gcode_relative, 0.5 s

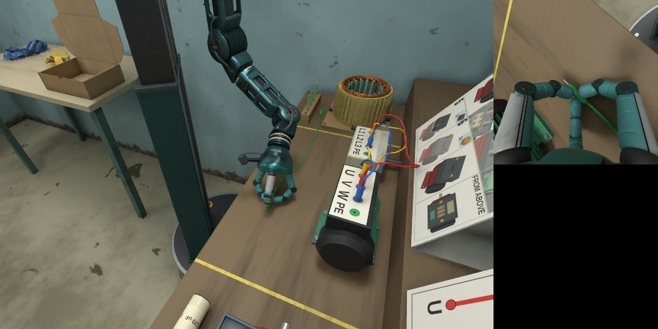R 134 -314 772, -22 -44 -87, 39 78 -50, 11, tips 0 -12 134, 13 7 135, -13 7 135. Base. Camera 14 -813 1355, 9 75 -65, 99 -16 -5

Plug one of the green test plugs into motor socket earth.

G91 G1 X-79.9 Y-66.8 Z70.1 A-2.6 B-4.2 C-1.9 S0.0
M100 (thumb) 0.0 -0.5 1.2
M100 (index) -1.5 -0.3 -0.9
M100 (middle) 1.4 0.8 0.1
